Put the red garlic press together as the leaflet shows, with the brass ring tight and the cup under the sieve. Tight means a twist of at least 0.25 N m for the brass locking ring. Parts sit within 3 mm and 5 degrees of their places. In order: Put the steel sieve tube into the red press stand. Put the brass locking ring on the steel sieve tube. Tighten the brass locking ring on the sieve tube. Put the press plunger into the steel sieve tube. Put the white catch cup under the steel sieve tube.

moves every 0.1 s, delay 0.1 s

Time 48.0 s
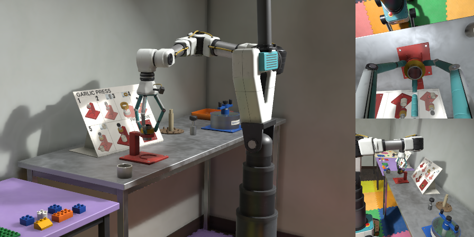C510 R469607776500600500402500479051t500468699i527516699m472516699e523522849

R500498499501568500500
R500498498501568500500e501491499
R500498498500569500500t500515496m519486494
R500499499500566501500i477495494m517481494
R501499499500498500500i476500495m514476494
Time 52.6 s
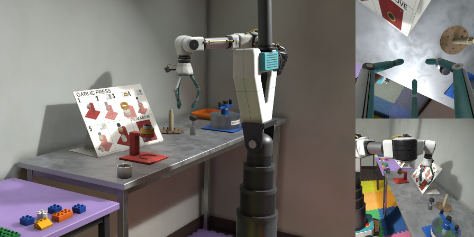C510 R508596872500600499557501582068t500460700i535520699m465520699e598520885

R526504561501516500500
R525509559501514500500
R521517547501510500500
R515524531
R507521515501502500500
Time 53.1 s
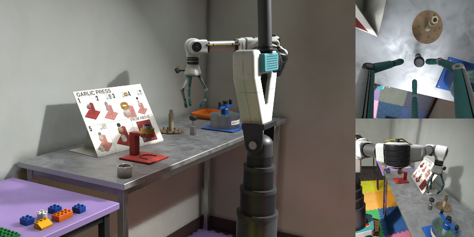C510 R518601898500600499573501568068t500460700i535520699m465520699e609525885

R503512505
hold
hold
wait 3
R500497498
hold
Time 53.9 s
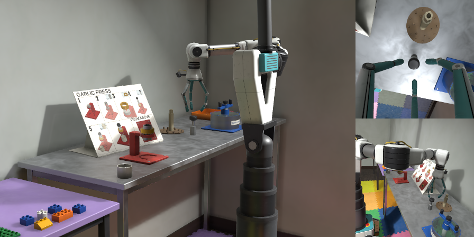C510 R519605901500600500574500567068t500460700i535520699m465520699e610527885

hold
hold
R500507497t500501500i499500501m501500501
R500515497t500505500i496498501m504498501
R501522497t500505500i496497500
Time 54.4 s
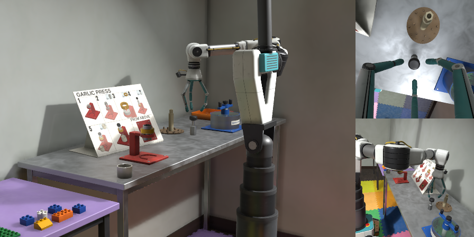C510 R519606900500600500574500567067t500460700i534520700m465520700e610527885

R500522498t500505500i496497500m504498500
R500520497t500505499i493496498m507496498
R500516497t500501500i499500500m502499500
R500509498500500500500i501501500
R501503498
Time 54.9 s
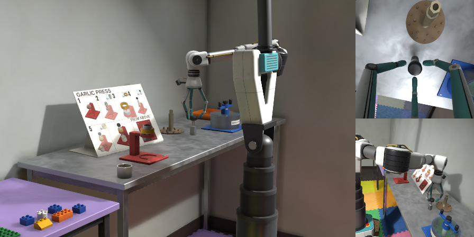C510 R519616900500600500574500567052t500467699i528516699m472516699e609530885

hold
hold
hold
Rt500503500i498499500m503498500
Rt500509500i493496500m508496500
Rt500512500i490494500m511494500
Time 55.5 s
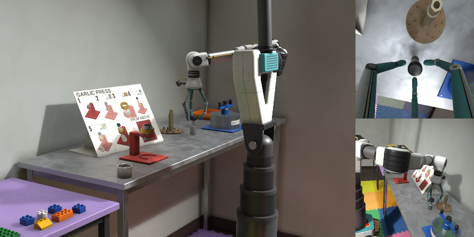C510 R519616900500600500574500567053t500467700i529517699m471516700e609530885

Rt500512500i490494500m510494500
Rt500501500i496497500m505497500
Rt500504498i495497498m505497498
Rt500510497i489493496m511494496
R500499499t500515495i482490493m517490493
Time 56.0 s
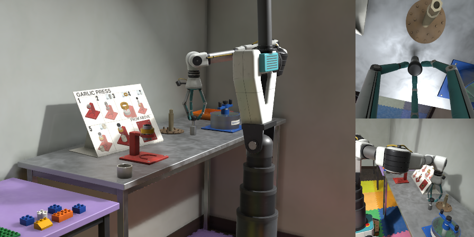C510 R519616900500600500574500567035t500477700i522512700m480511700e609530885

R500497498t500515495m518490493
R498488494t500514496i482489494
R495478487
R489470473500496500500
R483468458500492501500e491487499
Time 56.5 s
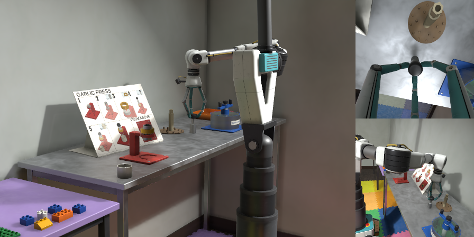C510 R518612897500600500574500567033t500478699i521513699m481511700e609529885

R479471446500489501500
R477475442500487502500
R477479440500485502500
R476481440500483502500
R476481439500482502500e474485499
